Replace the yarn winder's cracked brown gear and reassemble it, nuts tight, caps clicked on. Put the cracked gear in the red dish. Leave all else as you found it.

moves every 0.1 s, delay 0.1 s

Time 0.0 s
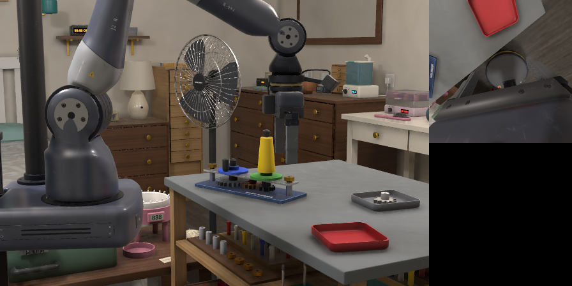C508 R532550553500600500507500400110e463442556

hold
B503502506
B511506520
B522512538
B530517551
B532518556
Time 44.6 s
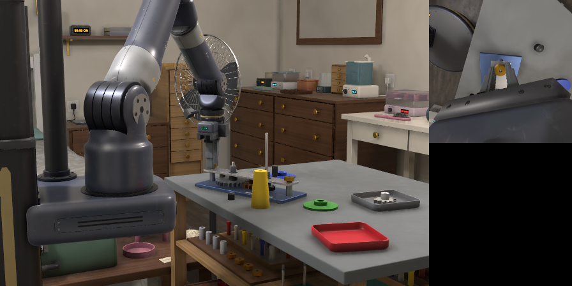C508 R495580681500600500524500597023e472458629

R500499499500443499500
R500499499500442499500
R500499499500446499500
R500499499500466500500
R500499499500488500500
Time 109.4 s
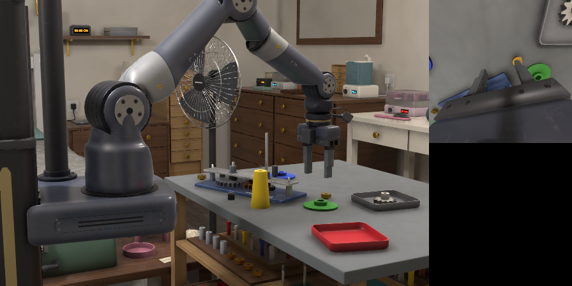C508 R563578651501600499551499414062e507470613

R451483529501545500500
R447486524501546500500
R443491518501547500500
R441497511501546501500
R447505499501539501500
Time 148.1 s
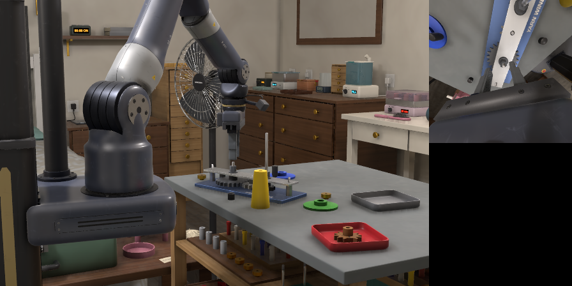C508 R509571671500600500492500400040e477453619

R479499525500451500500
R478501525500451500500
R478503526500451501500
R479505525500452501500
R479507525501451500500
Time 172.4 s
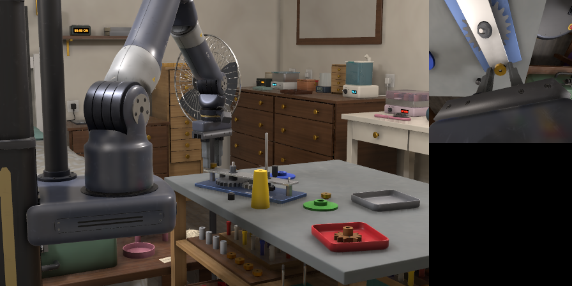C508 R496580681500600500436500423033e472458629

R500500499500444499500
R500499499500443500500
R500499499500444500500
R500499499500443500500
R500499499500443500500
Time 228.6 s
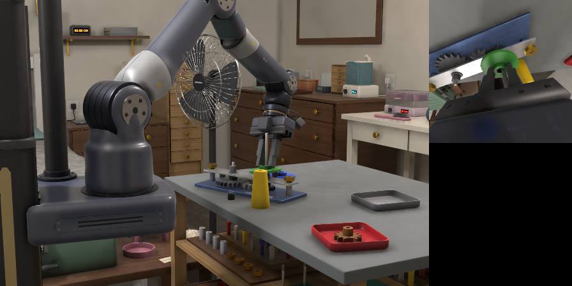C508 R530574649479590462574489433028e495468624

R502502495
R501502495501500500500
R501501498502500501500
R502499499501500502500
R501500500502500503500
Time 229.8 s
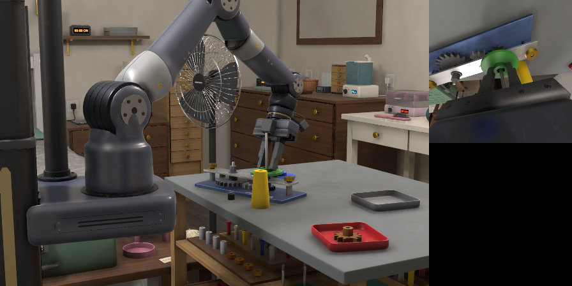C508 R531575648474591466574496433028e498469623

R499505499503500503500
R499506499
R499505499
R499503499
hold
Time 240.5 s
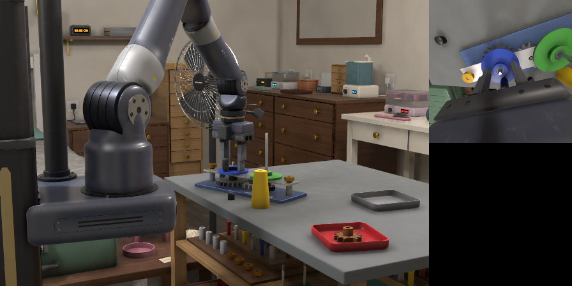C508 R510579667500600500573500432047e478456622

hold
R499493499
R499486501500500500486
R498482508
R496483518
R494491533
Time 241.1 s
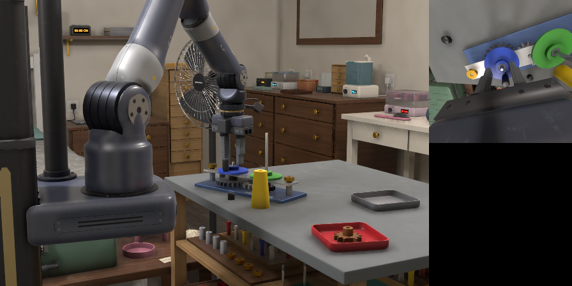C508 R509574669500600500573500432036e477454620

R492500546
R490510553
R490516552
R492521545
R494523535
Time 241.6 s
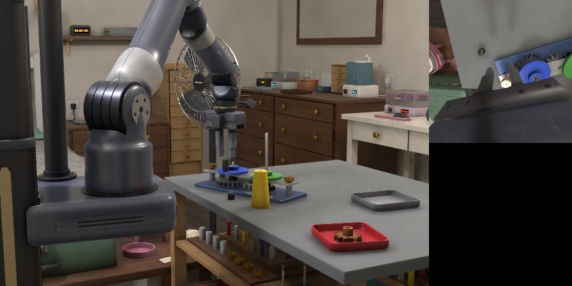C508 R505576694500600500573499432033e476464634

R496520522
R498514510
R499507503
hold
hold
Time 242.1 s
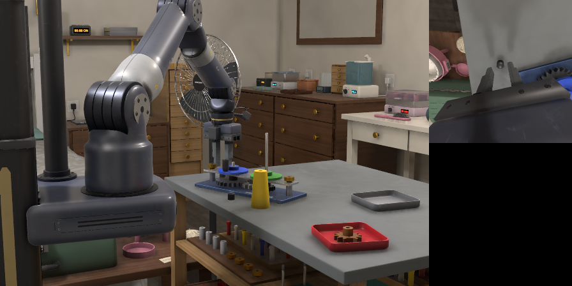C508 R503585705500600500573500432033e476474643

hold
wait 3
R500507499500499500500
R500516499
R500517499
R500513499
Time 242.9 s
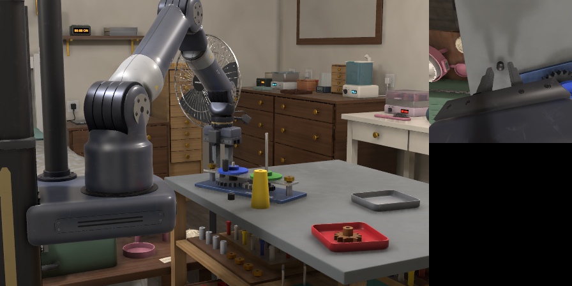C508 R503589705500600500574500433033e477476644

R500507499
hold
hold
R499499499500500500466
hold
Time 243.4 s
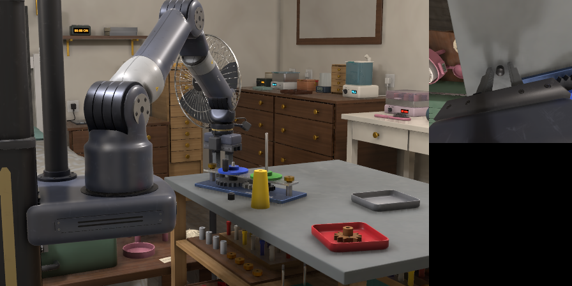C508 R503593704500600500574500433033e477478645

hold
hold
hold
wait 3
R500491498
R501482495
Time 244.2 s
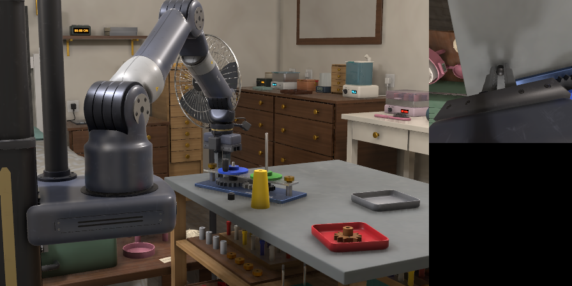C508 R503593704500600500574500433017e477478645

R503470484
R505462471
R507458460
R508459452500500501500
R509463448
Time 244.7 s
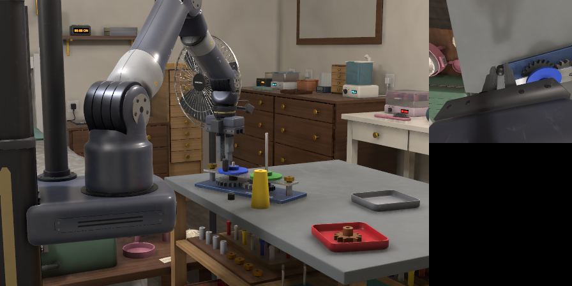C508 R505577693500600500574500433017e476464634

R509470448
R507482456
R505495466
R504507481
R502513493
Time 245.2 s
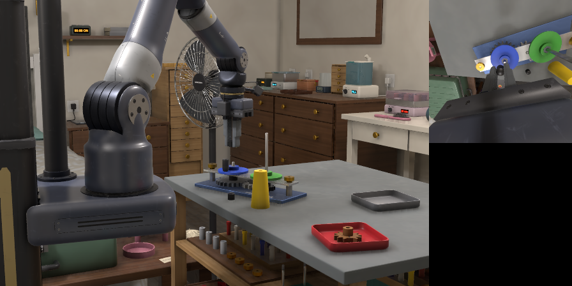C508 R509564669499600501574501433017e474450615

R500510498
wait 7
R500500499
hold
hold
hold
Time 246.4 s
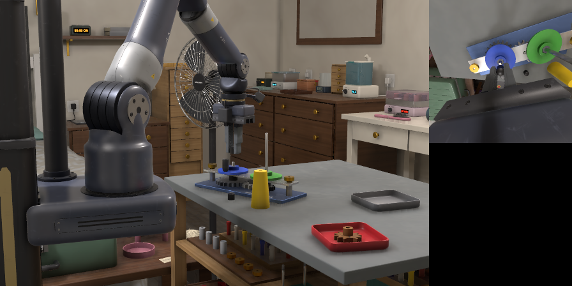C508 R510568668500600500574501433017e475451616

R499502499
R499505500500499499500
R499509500
R500512499
R500513498
R500511499
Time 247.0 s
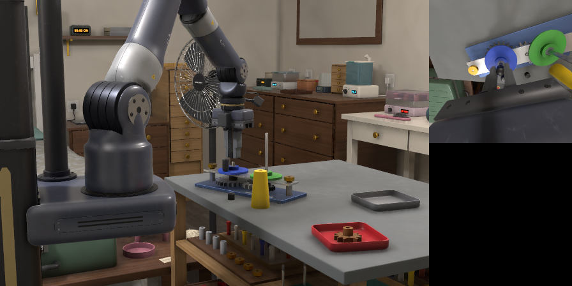C508 R510572668500600500575500433017e476453618

R500509499
R500507499
R500504499
hold
hold
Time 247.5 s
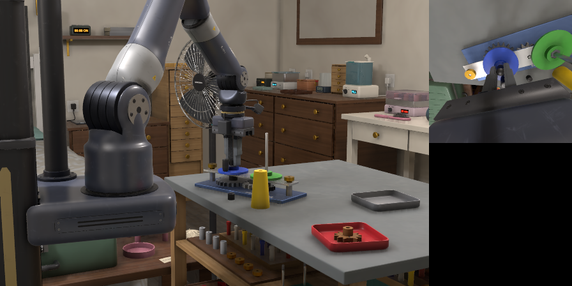C508 R510576668500600500575500433017e477454620

R500504499
R500507499
R500510499
R500513499
hold
hold
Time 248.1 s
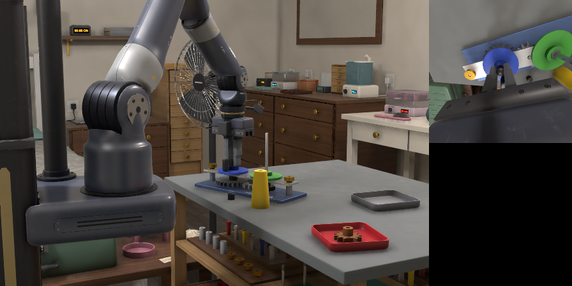C508 R510576668501600501575500433017e478455621

R499510499
R499506499
R499501499
R499498499
R499497499
hold
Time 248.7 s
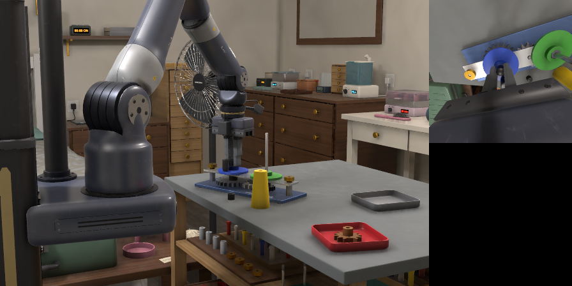C508 R510576668501600500575500433017e477455620

hold
R500498499500500500517
R500499499
hold
hold
hold
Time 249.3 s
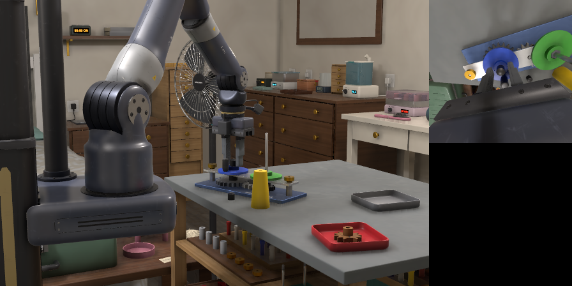C508 R510576668501600500575500433034e477454620

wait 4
R500493499
R500485498500500500524
R502476493
R504469486
R508470470
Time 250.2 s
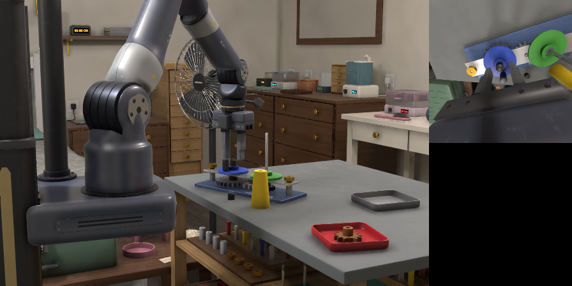C508 R510570667501600500575500433043e476452617

R513477456
R516485447
R517491444
R518497443500501500500
R518503443
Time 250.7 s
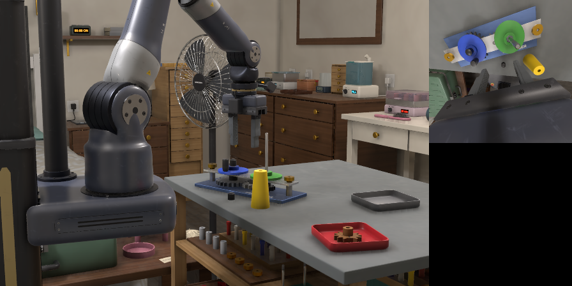C508 R517559644500600501575500433058e472443600

R516510449
R512516459499500500500
R508517474
R504514488
R501508496
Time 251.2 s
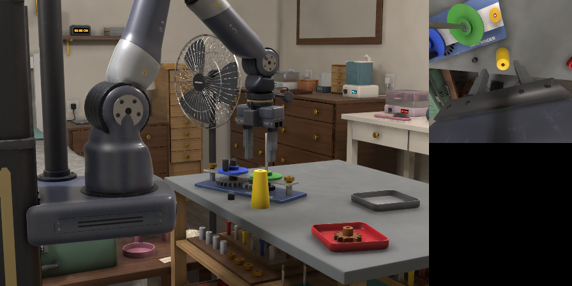C508 R525565620500600501574501433058e476443592

hold
hold
hold
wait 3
R499507499
R499514499
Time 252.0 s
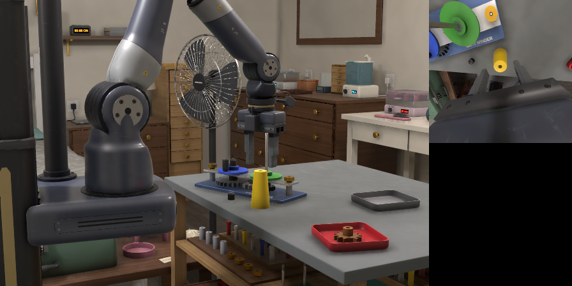C508 R525567619500600500574500433058e477443592

R499522499
R499526500
R499525500
R500518499
R500509499500500500500
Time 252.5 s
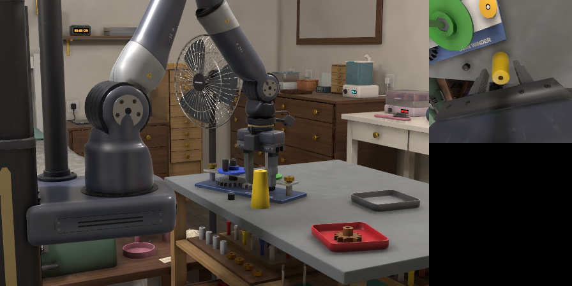C508 R525580619500600500574500433058e486448597

hold
hold
R500499499500500500475
hold
hold
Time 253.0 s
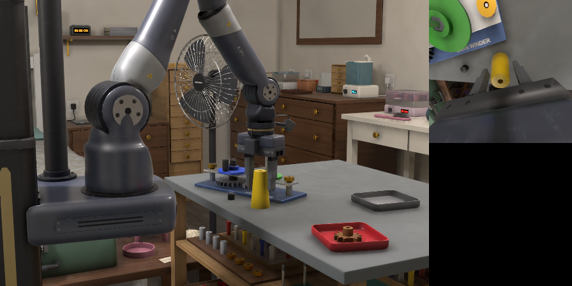C508 R525581619500600500574500433050e488449598

hold
hold
hold
R499500500500500500494
hold
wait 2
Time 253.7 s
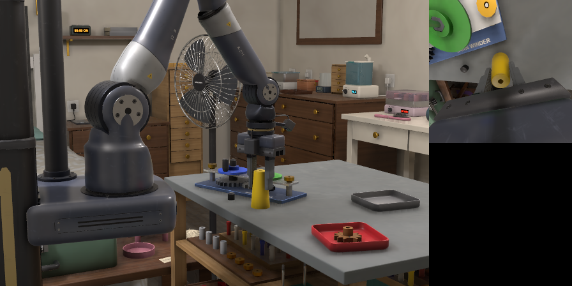C508 R525581619500600500574500433038e487449598

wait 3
R500493499
R500484499
R500471499
R499459499
R499455500
R500458503
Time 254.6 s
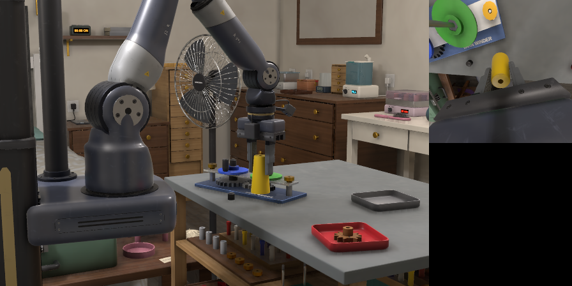C508 R525569619500600500574500433038e479444593

R503459513
R505460524
R507459533
R509459539
R509464541
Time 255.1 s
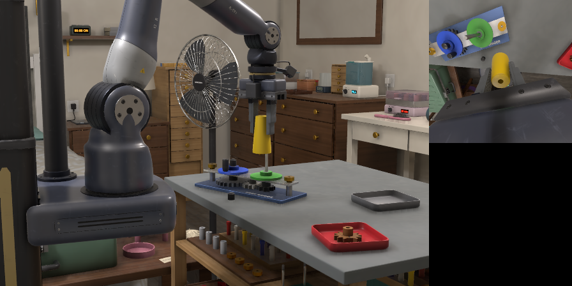C508 R527546629500600500574500433038e469440590

R508470539
R507482531
R505495521
R502506511
R500511503
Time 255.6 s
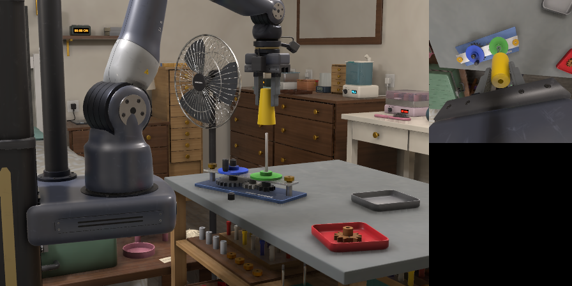C508 R531534648500600499574500433038e472442597

R500508499
hold
hold
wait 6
R499502499
R499505499501501500500
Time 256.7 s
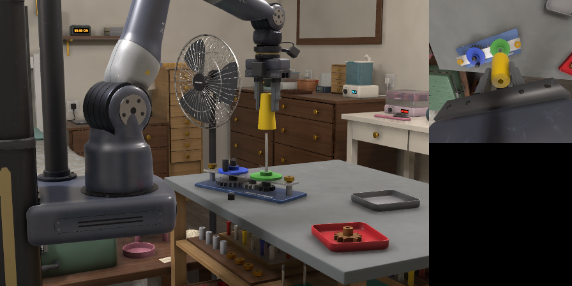C508 R531537649500600500574500433038e473443598

R499507499
R499507499500500500500
R499506499
R500505499
R500503499
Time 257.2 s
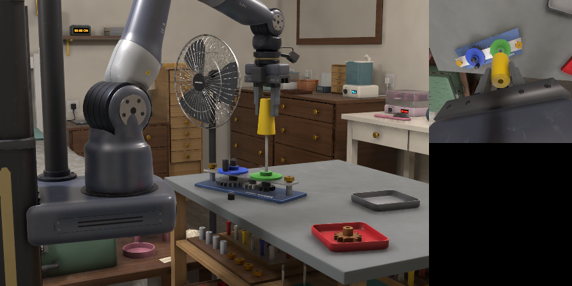C508 R531541649500600500574500432038e474443599

hold
hold
hold
R500505499
R500513499
R500522499
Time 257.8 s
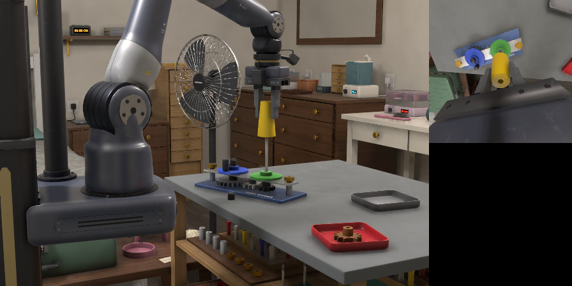C508 R531542649500600500574500432038e474444599

R499529499
R499533499
R500532500
R500526500
R500520499
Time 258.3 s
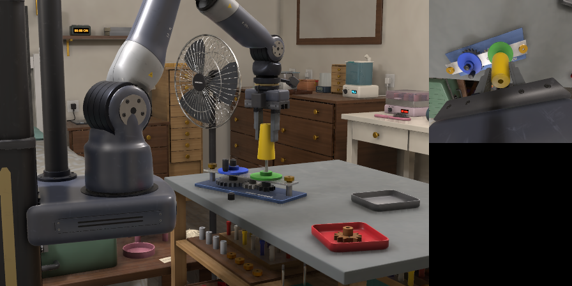C508 R531558649500600500574500432038e480448604

R499515499
R499510499
hold
hold
R500500499500500500520
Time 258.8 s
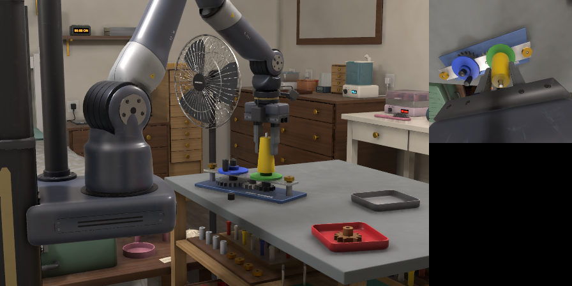C508 R531565649500600500574500432038e483450607

hold
R500499499
hold
hold
hold
R499491499
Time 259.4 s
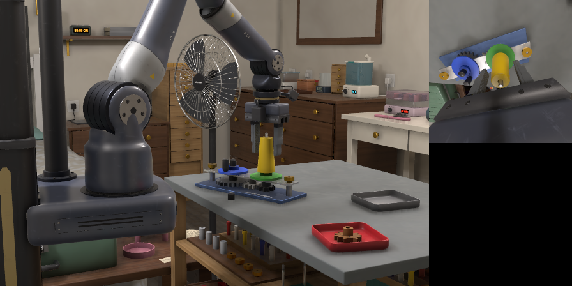C508 R531565649500600500574500432058e483450607

R499481499
R500469499
R499462498500500500476
R495467496
R489480494
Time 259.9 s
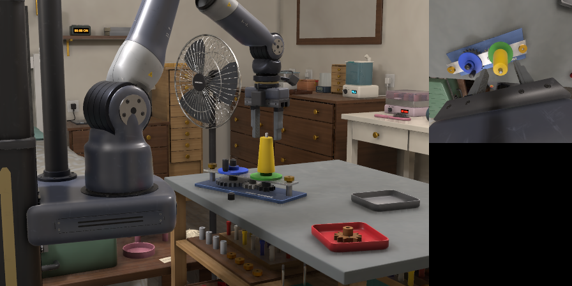C508 R531553649500600500574500432056e478446602

R476500489
R464517483
R459530480
R459537481
R470538486
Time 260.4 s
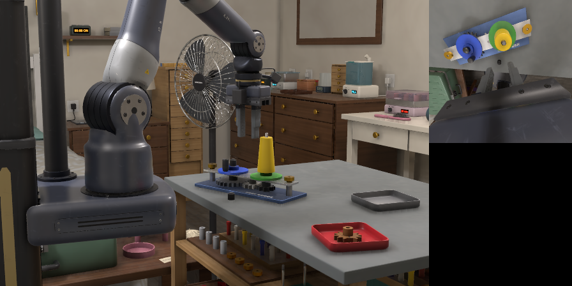C508 R516556642500600500574500432034e470442597

R484537492
R494543497
R498546499
R500536500
R500523499
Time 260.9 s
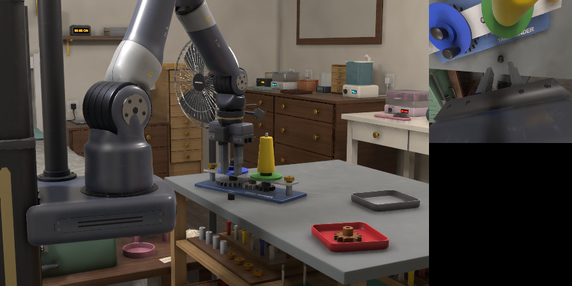C508 R507579638500600500574500432034e477447606

R500510499
hold
hold
hold
hold
hold
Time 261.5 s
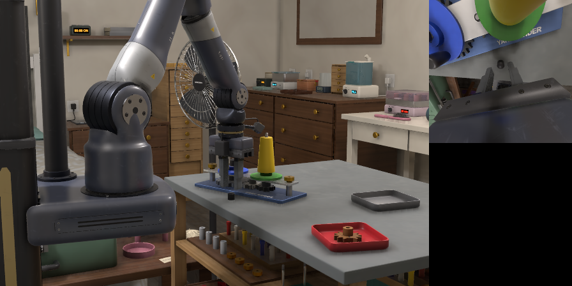C508 R507585638500600500574500432034e481451610

hold
R500508499
R500516499
R500517499
R500513499
R500508499
hold
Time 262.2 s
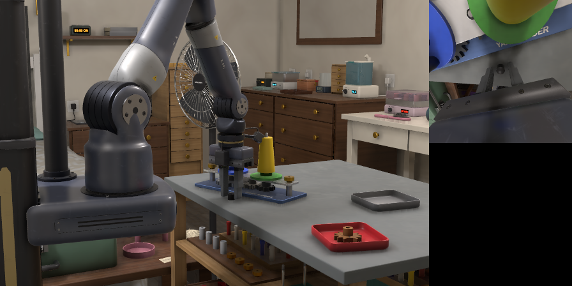C508 R507592638500600500574500432034e485455614

hold
R499499499500500500466
hold
hold
hold
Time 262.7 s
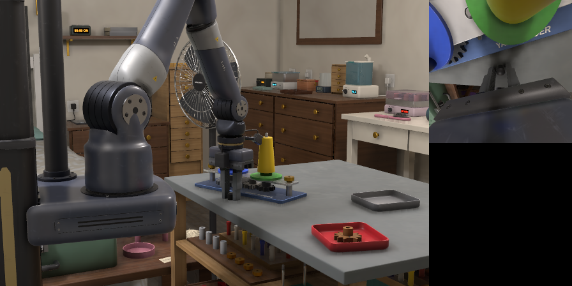C508 R507592638500600500574500432021e485455615

hold
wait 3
R500493499
R500485499
R500473499
R500463499
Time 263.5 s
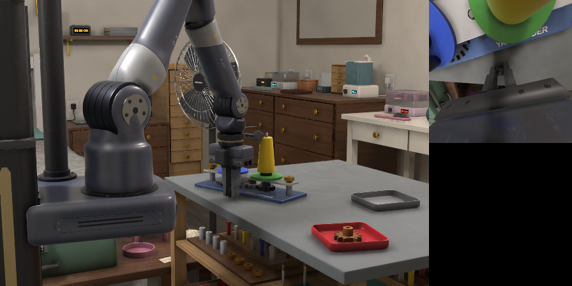C508 R507589638500600500574500432017e484453613

R503460501
R509461503
R517458506
R524454509
R528452512
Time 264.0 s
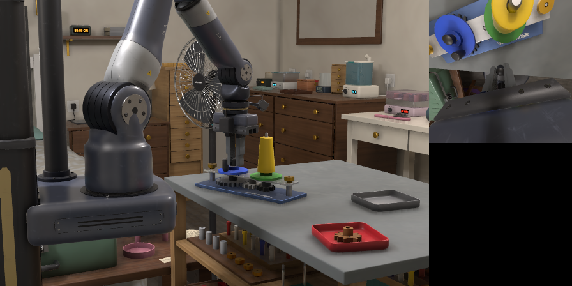C508 R511568640500600500574500432017e473444601

R529453513
R529458512
R527466510
R521478508
R514492505
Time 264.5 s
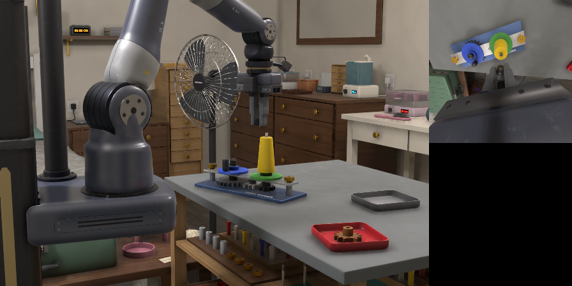C508 R527544646500600500574500432017e472443598

R507503503
R502509501
R500507500
hold
hold
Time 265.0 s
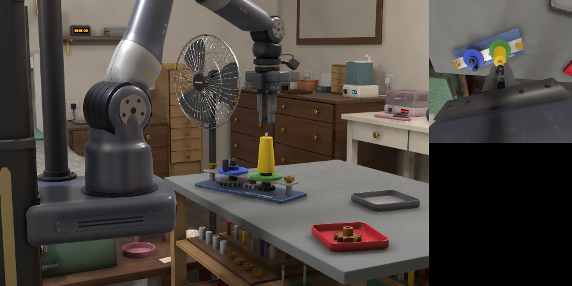C508 R531545648500600500574500432017e475444600

hold
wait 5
R499503499
R499506499
R499509499
R499511499
